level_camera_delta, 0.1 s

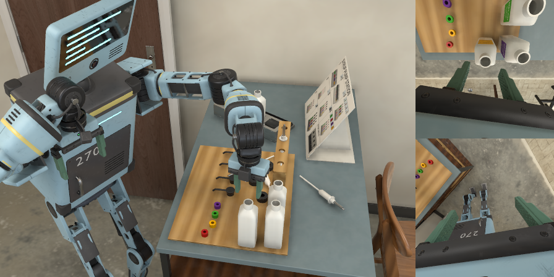R -353 739 896, 0 100 0, -67 0 -74, 110. L 87 936 980, 0 100 0, 91 0 -42, 55. Base. Camera 1172, -2 60 80, 100 4 0

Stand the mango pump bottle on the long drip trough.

R500500500 L501513500499500499500 B500500500
